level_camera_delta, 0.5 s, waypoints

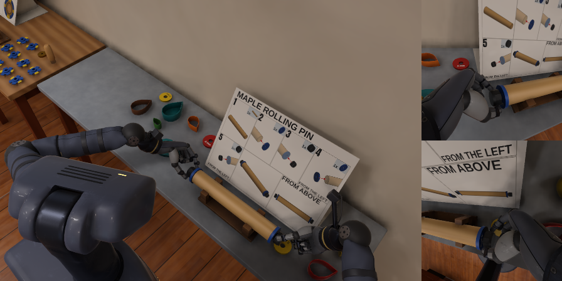R 204 936 434, -91 41 5, 39 81 43, 24, tips 14 20 124, 14 72 125, 6 45 63, -10 42 56, -22 42 51. L -63 936 666, 47 70 -54, -67 -12 -73, 24, tips 14 -21 125, 14 -74 126, 7 -45 63, -10 -43 56, -22 -42 51. Base. Camera 1795, 0 76 65, 100 0 0

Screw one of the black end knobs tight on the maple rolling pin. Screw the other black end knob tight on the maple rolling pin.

R500499498564500443505t501497500i501505500m500498512r500498509l500498506 L503502502442500554505t500505500i501497500m499501511r500502506l500502507 B500500500
